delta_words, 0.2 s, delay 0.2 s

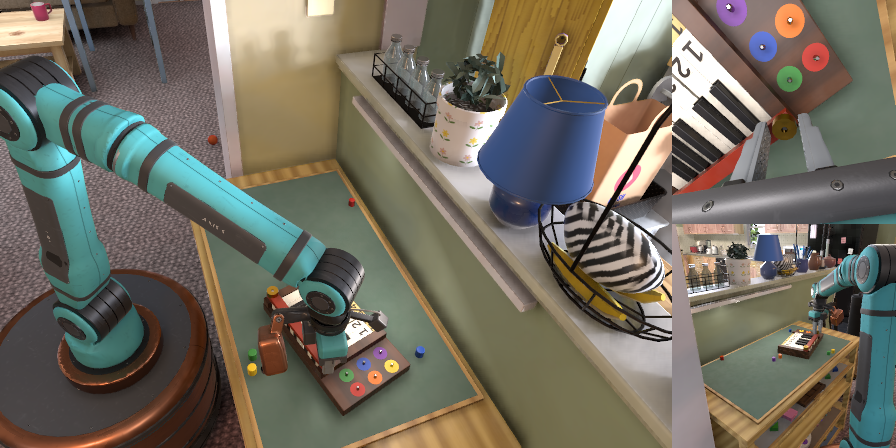R 24 786 467, 0 100 0, 16 0 -99, 30. Camera 863, 4 68 73, 100 -5 0

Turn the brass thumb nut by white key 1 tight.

R right 0 ccw 51
